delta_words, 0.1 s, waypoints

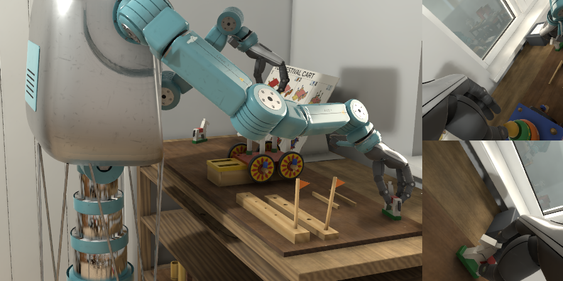R 439 489 1510, 9 94 -33, 96 0 26, 11, tips 15 33 124, 21 59 125, 4 60 125. L 169 290 1828, 5 100 1, -100 5 -5, 22, tips 15 -28 125, 21 -65 126, 4 -65 125. Base. Camera 1307, 0 23 97, 100 -2 0

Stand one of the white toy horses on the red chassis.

R left 5 up 9 away 2 close 11t501515495i499490496m500495498 L left 1 down 2 away 7 ccw 2 tipright 1 open 5t500504500i500495500m500495500 B500499500
